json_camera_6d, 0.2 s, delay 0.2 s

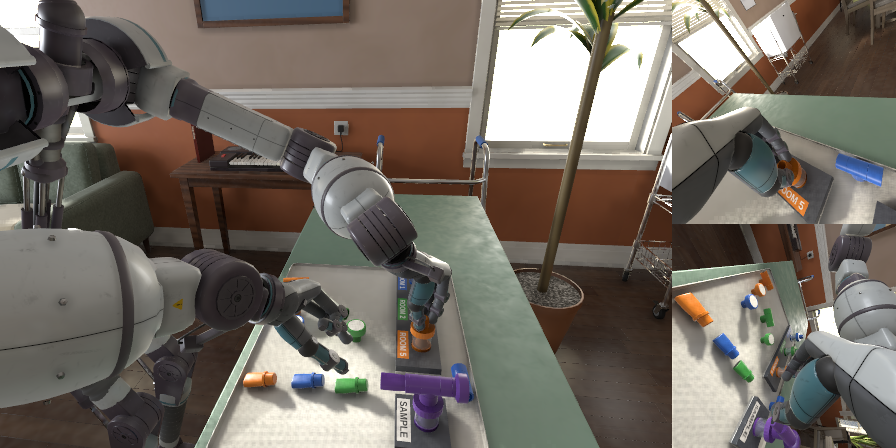R 7 196 624, 66 72 23, 15 -43 89, 24, tips 21 27 153, 22 89 155, 9 54 93. L 171 180 760, 2 90 43, -69 32 -65, 11, tips 21 -41 153, 30 -73 154, 6 -73 154. Base. Camera 592, -3 -90 -43
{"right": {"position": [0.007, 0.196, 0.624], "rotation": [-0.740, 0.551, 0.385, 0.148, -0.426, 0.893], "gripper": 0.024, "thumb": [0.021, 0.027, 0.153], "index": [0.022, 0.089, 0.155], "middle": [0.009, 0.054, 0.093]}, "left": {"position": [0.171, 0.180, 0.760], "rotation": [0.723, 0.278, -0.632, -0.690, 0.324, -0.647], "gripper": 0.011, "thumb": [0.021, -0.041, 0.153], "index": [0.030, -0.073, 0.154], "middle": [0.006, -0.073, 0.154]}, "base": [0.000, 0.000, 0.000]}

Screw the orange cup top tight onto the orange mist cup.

{"right": {"position": [0.007, 0.196, 0.624], "rotation": [-0.740, 0.551, 0.385, 0.148, -0.426, 0.893], "gripper": 0.025, "thumb": [0.021, 0.027, 0.153], "index": [0.022, 0.088, 0.155], "middle": [0.009, 0.054, 0.092]}, "left": {"position": [0.171, 0.182, 0.760], "rotation": [0.585, 0.334, -0.739, -0.811, 0.268, -0.520], "gripper": 0.000, "thumb": [0.023, -0.058, 0.147], "index": [0.029, -0.063, 0.150], "middle": [0.006, -0.066, 0.151]}, "base": [0.000, 0.000, 0.000]}
